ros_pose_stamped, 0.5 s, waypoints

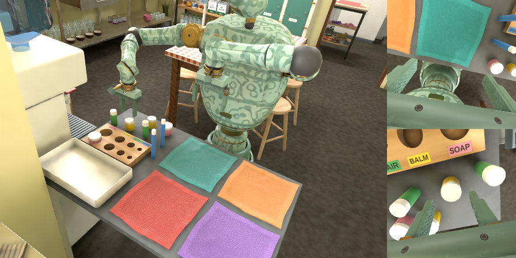R 370 -387 98, 1 0 -100, -1 -100 0, 58. L 348 -14 277, 0 0 -100, 0 -100 0, 110. Base. Camera 1213 346 816, -74 -35 -58, -49 86 11
right_pose: {position: {x: 0.3703, y: -0.3869, z: 0.0981}, orientation: {x: 1.000, y: -0.007, z: 0.003, w: 0.001}}
right_gripper: {position: 0.0582}
left_pose: {position: {x: 0.3483, y: -0.0139, z: 0.2771}, orientation: {x: -1.000, y: 0.000, z: 0.000, w: 0.000}}
left_gripper: {position: 0.1100}
base: {forward: 0.0000, left: 0.0000, turn_left: 0.000}

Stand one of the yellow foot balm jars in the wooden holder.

right_pose: {position: {x: 0.3705, y: -0.3876, z: 0.0384}, orientation: {x: 1.000, y: -0.007, z: 0.002, w: 0.001}}
right_gripper: {position: 0.0537}
left_pose: {position: {x: 0.3484, y: -0.0139, z: 0.2770}, orientation: {x: -1.000, y: 0.000, z: 0.000, w: 0.000}}
base: {forward: 0.0000, left: -0.0001, turn_left: -0.001}
